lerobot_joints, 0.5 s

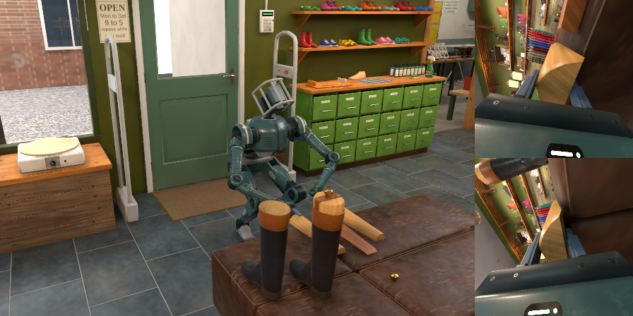R joints 42 27 -83 78 -55 -60 27, 609 -136 467, 100 0 0, 0 0 -100, 46. L joints 53 28 -100 82 -44 -68 31, 601 132 474, 100 0 -3, -3 0 -100, 57. Torso joints 34. Base. Camera 2247 -1356 1557, -84 43 -34, 45 89 0
{"right_j1.pos": 41.5, "right_j2.pos": 27.4, "right_j3.pos": -83.2, "right_j4.pos": 78.3, "right_j5.pos": -54.6, "right_j6.pos": -59.9, "right_j7.pos": 26.7, "right_grip.pos": 41, "left_j1.pos": 52.9, "left_j2.pos": 28.5, "left_j3.pos": -100.2, "left_j4.pos": 82.3, "left_j5.pos": -43.8, "left_j6.pos": -68.0, "left_j7.pos": 31.1, "left_grip.pos": 52, "t1.pos": 33.9, "forward.pos": 0.0, "left.pos": 0.0, "turn_left.pos": 0.0}

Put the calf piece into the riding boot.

{"right_j1.pos": 42.1, "right_j2.pos": 28.5, "right_j3.pos": -82.5, "right_j4.pos": 81.2, "right_j5.pos": -51.4, "right_j6.pos": -59.5, "right_j7.pos": 23.6, "right_grip.pos": 30, "left_j1.pos": 53.7, "left_j2.pos": 29.6, "left_j3.pos": -99.4, "left_j4.pos": 84.9, "left_j5.pos": -41.6, "left_j6.pos": -67.5, "left_j7.pos": 29.2, "left_grip.pos": 43, "t1.pos": 34.0, "forward.pos": 0.0, "left.pos": -0.1, "turn_left.pos": 0.0}
